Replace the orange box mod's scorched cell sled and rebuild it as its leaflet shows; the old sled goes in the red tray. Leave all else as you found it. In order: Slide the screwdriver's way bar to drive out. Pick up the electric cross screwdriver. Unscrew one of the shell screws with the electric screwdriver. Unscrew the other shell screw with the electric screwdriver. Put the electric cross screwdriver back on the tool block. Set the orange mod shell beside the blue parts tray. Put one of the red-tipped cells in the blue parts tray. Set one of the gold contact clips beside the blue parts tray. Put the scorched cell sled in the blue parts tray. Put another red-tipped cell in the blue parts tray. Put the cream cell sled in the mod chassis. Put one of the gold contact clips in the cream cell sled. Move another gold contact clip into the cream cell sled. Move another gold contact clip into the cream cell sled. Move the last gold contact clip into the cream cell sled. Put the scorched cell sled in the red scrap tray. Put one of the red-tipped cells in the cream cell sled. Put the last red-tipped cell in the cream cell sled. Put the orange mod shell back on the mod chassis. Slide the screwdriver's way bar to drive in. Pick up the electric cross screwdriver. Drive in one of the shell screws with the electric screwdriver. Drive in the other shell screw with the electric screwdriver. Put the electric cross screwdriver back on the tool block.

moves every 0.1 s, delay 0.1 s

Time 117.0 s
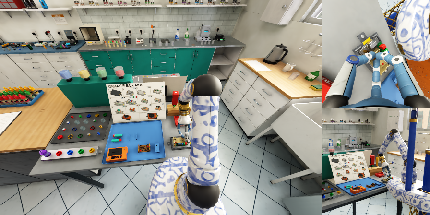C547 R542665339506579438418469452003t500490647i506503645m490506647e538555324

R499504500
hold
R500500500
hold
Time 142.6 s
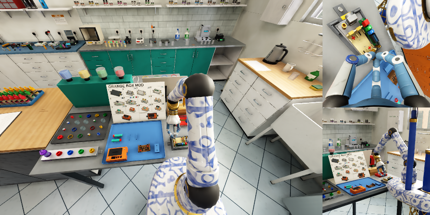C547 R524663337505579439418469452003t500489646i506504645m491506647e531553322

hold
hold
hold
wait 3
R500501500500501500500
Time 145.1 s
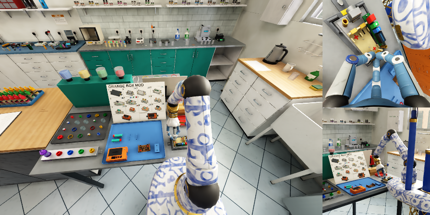C547 R524669337505579439417469453003t500489646i507503645m491506647e531556325

Rt500499500i501501500m499501500
Rt500498500i502501500m498501500
Rt500498500i503502500m498501500
Rt500498500
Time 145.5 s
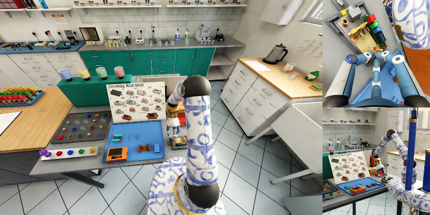C547 R524669337505579439417469453006t500487647i508504645m490507647e531556325

Ri503502501m498501500
R500499500i503502501
R500492500
R500483500500501500500i502501501m499500500
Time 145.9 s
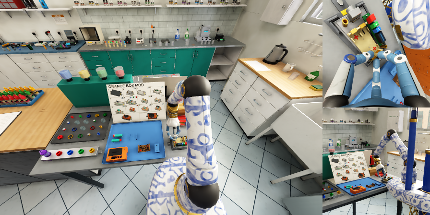C547 R524668337505579439417469453012t500486647i511506646m488508647e531556325

R488480497504503500500i501501501
R471481493509506499500
R456486489513510497500
R448493487516512497500
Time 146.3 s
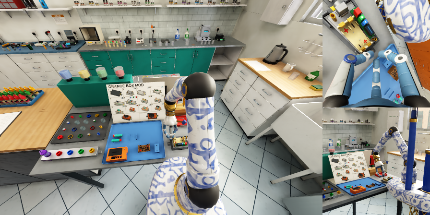C547 R515661336502585447414475456013t500486647i513507647m487508647e530550317

R444498487518513498500
R443499486518514498500
R442499486518514498500
R442500487519513498500
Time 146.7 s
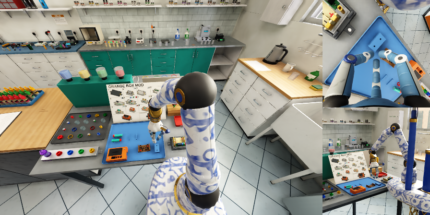C547 R490660331499596471405489470014t500486647i513507647m487508647e522542303

R444502487518512498500
R448506487516512498500
R463511491512509499500
R483516496506504500500
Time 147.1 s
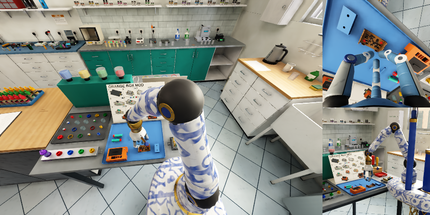C547 R466663326500600498401500486014t500486647i513507647m487508647e510541293

R496512499
R500505500
hold
hold
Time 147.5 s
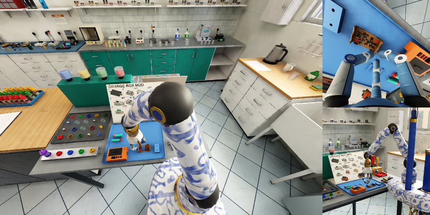C547 R465666325500600500401500487014t500486647i513507647m487508647e507542293

hold
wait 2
R499505500t500497500i502501500m498501500
R499511500500499500500
R499512500500498500500
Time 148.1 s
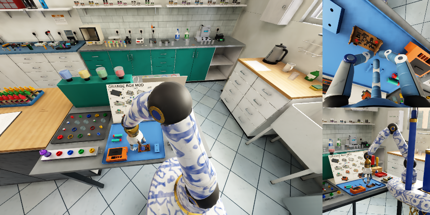C547 R465668326500600500401500487015t500484647i513508647m486508647e507542294

R500511499
R500509499
R500506500
R500503500
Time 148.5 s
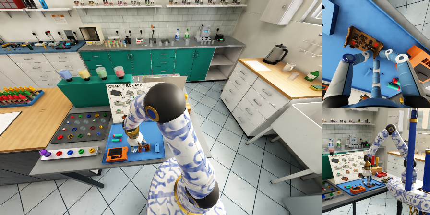C547 R465672325500600500401500485018t500483647i515508647m485509647e504544296

hold
hold
Rt500503500i497499500m503498500
Rt500505500i496497500m505497500
Rt500505500i496497500
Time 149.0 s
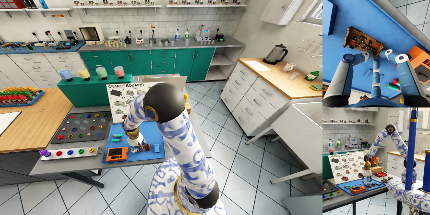C547 R465673325500600500401500485016t500484647i514508647m486508647e504545297

Rt500505500i495497500m505497500
Rt500505500i495497500m505497500
Rt500503500i495497500m505497500
Rt500500499i494497499m501499499
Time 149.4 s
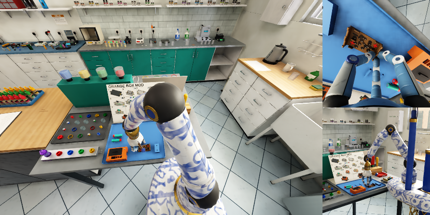C547 R465673325500600500401500485005t500489647i509506648m491505648e504545297

Rt500505497i495496496m505496496
Rt500512494i488492491m512492491
Rt500517491i483489487m519489487
Rt500517491i482488487m519488487
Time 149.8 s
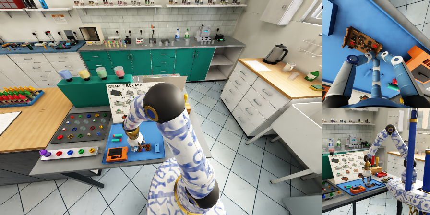C547 R465673325500600500401500485001t500490646i506504646m493504646e504545297

Ri483488487
hold
Rt500516491
hold
R500498500
R500490500
R501480501
R504471503
